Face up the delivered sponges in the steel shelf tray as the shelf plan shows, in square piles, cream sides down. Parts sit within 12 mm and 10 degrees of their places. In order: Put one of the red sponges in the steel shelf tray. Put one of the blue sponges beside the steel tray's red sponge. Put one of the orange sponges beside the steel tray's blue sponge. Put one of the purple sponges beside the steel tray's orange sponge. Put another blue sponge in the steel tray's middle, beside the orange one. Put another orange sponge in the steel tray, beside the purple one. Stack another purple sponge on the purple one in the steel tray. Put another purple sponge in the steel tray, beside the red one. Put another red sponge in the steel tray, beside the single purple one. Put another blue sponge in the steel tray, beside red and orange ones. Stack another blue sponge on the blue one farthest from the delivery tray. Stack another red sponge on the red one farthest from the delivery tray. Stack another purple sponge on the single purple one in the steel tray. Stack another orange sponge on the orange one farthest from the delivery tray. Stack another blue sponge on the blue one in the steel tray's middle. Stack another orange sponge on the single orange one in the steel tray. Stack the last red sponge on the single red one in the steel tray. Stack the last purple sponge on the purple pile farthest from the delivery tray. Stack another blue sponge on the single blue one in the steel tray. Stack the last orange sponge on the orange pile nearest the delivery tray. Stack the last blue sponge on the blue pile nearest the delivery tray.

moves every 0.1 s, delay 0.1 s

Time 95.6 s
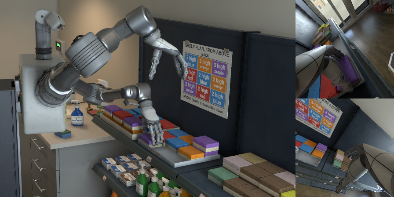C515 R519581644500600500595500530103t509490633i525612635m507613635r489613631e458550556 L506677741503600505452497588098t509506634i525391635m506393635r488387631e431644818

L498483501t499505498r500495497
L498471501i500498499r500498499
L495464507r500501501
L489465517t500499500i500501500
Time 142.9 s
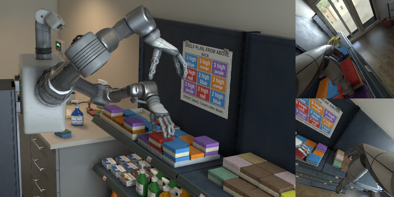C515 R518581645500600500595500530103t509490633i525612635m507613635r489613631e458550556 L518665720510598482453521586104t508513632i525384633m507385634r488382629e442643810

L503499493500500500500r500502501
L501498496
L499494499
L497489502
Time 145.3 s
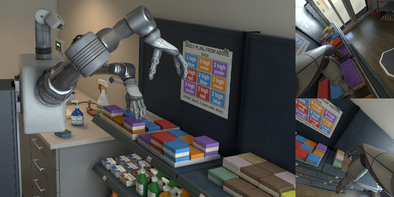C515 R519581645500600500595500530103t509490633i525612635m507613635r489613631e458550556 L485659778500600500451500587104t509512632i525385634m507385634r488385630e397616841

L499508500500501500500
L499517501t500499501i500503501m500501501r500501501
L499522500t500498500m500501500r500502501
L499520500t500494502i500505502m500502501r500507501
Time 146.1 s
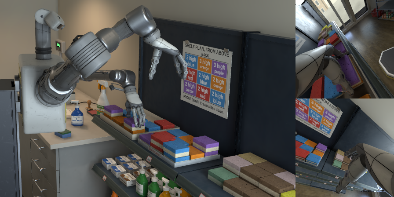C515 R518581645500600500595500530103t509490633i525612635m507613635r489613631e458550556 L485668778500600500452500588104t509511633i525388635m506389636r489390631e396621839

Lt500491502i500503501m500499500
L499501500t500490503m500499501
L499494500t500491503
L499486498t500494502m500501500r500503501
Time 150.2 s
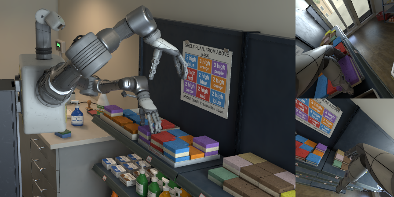C515 R519581644500600500595500530103t509490633i525612635m507613635r489613631e458550556 L504667746505599491452511587104t509511632i525385634m506387635r489385630e423635827

L502496493
L505499489498500499500
L506500488
L504500491
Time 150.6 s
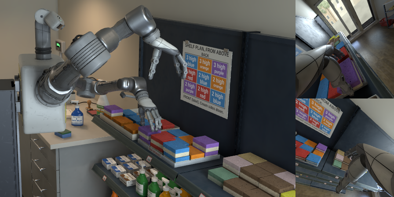C515 R518581645500600500595500530103t509490633i525612635m507613635r489613631e458550556 L505665744511598482453521586104t508512632i525385634m507386634r489385630e421638827

L502498495
L500494498500500500500
L498489501
L494487508
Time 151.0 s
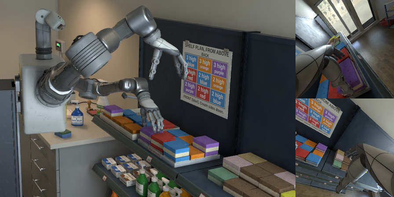C515 R519581644500600500595500530103t509490633i525612635m507613635r489613631e458550556 L506664741510598482453521586104t508512632i525385634m507386634r489385630e423639825

L488489519501500501500
L480493531503500502500
L475496541504500502500
L472498546504500502500
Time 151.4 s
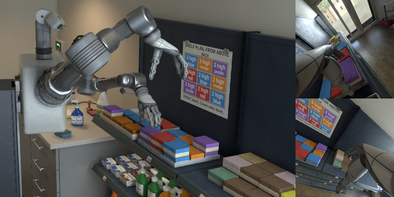C515 R519581644500600500595500530103t509490633i525612635m507613635r489613631e458550556 L504660746510598483453520586104t509512632i525385634m506386634r489385630e418634830

L471499548504500503500
L471499548504500503500
L471499548504500503500
L471499548504500503500
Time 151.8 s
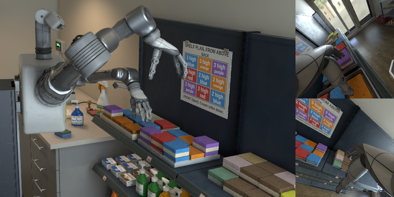C515 R518581645500600500595500530103t509490633i525612635m507613635r489613631e458550556 L493660765507599488452514587104t509512632i525385634m506386634r489385630e402624838

L471500548504500503500
L471500548504500503500
L472500548505500503500
L474499544504500503500
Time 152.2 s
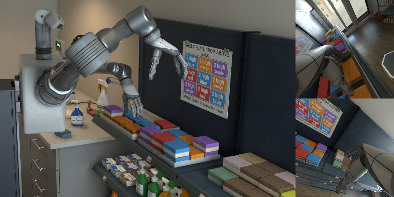C515 R519581645500600500595500530103t509490633i525612635m507613635r489613631e458550556 L480660787504600494451507587104t509512632i525385634m506386634r489385630e386612842

L477499539504500503500
L481500530
L487500520502500502500
L493500510
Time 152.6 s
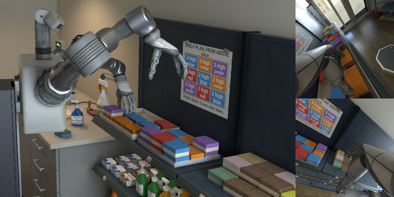C515 R518581645500600500595500530103t509490633i525612635m507613635r489613631e458550556 L471660804501600499451502587104t509512632i525385634m506386634r489385630e375603842

L497500504
hold
L499499499501500500500
hold
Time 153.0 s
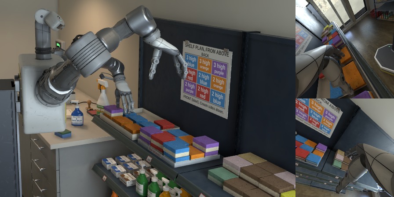C515 R519581645500600500595500530103t509490633i525612635m507613635r489613631e458550557 L470660807500600499451501587104t509512632i525385634m506386634r489385630e374601842

hold
L499503499
L499509499
L499521499
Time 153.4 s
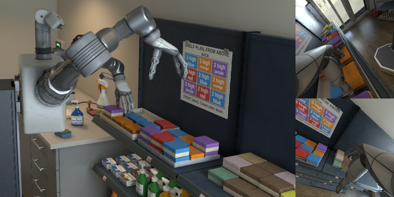C515 R518581645500600500595500530103t509490633i525612635m507613635r489613631e458550556 L470660807500600500451500587104t509512632i525385634m506386634r489385630e374601842

L499530499t500499501i500501501m500502501r500501501
L499534500t500498500i500501500m500501500r500503501
L499532500t500494501i500504501m500502500r500506501
L499522499t500497501m500503500r500502501
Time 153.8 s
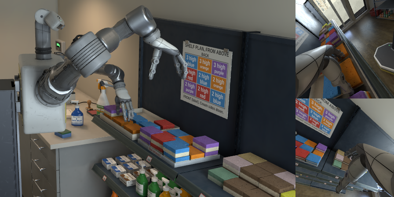C515 R519581645500600500595500530103t509490633i525612635m507613635r489613631e458550556 L470671807500600500451500587104t509512632i525385634m506387635r489386631e375608842

L499510499t500500501i500502500m500504501r500503500
L498505499t500502499i500498499r500503500
Lt500497501i500499500r500505500
L498504500t500490502i500501500m500501500
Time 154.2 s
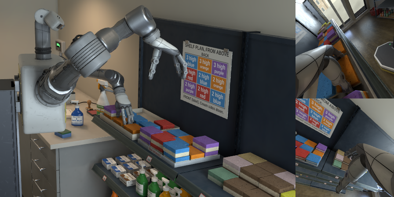C515 R518581645500600500595500530103t509490633i525612635m507613635r489613631e458550556 L470677806501600500451501587104t508514632i525390636m506391635r489391631e375612841

L498502500t501488503i500501500m500501500
L498495499t500490503
L499487499t500491503i500502501r500502500
L500472498t500494502m500501500
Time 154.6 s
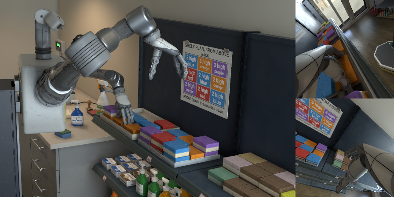C515 R519581645500600500595500530103t509490633i525612635m507613635r489613631e458550557 L470677807500600500451500587104t509512631i525389635m506391636r489392631e375612841

L502460495t499495501i500504501r500503501
L509460485t499495501r500504501
L518468474t499495502
L527480464t499496502r500503500
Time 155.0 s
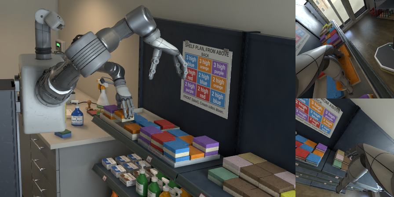C515 R518581645500600500595500530103t509490633i525612635m507613635r489613631e458550556 L471664804500600501451500587102t509509632i525390635m506392636r489393631e376606842

L532488458t499496502
L534493455t499495501i500503501m500503500
L534494454t499495501i500503501r500503500
L533494454t499495501i500504501m500503500
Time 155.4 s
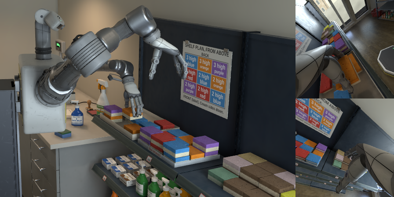C515 R519581645500600500595500530103t509490633i525612635m507613635r489613631e458550557 L484658788500600500451499587099t509507634i525391636m506393636r489394631e392614841

L533494455t499495501i500504500m500503500r500503501
L533494455t499495501r500504501
L533494455t498495501
L533494455t498494501i500502500m500502500r500502500
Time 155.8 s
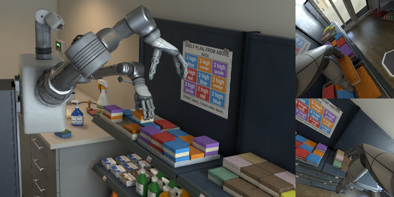C515 R518581645500600500595500530103t509490633i525612635m507613635r489613631e458550556 L497656770499600501451499587095t509506634i525395636m506395635r489395632e414621836

L533494455t498494501m500502500
L534494455t498495500r500502500
L534494456t497497500
L533494456t497498500i501500500r500501500
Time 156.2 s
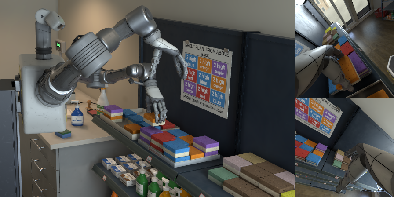C515 R519581645500600500595500530103t509490633i525612635m507613635r489613631e458550556 L512654751499600501451499587092t510504634i525396636m506396635r489396632e435625825

L533495456t498499500
L533495456t499499500i499500500
L533495457499500499500t499499500i499500500m500501500
L533494456t499500500m501500500
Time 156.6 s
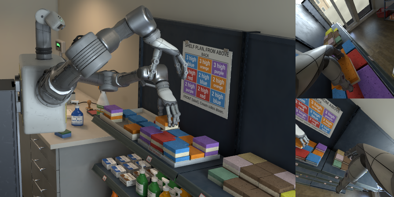C515 R519581644500600500595500530103t509490633i525612635m507613635r489613631e458550556 L526652732499600501451499587092t510505634i525396636m506396635r489396631e453625811

L533495457t499500500i500499500
L533495457m500501500r500499500
L532497458
L527504464
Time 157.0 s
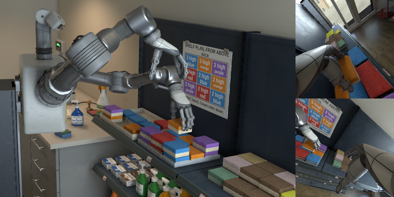C515 R519581644500600500595500530103t509490633i525612635m507613635r489613631e458550556 L540650714499600500452499588094t509505634i524395636m507396635r489396631e467622794

L521512473
L512516486
L504514496
L499508502
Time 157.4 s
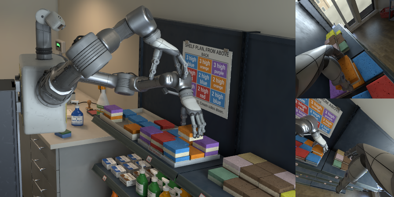C515 R519581644500600500595500530103t509490633i525612635m507613635r489613631e458550556 L549654701499600501452499588094t509505634i524395636m507396635r489395631e474621780

L498503502
hold
L499499500
L499500500
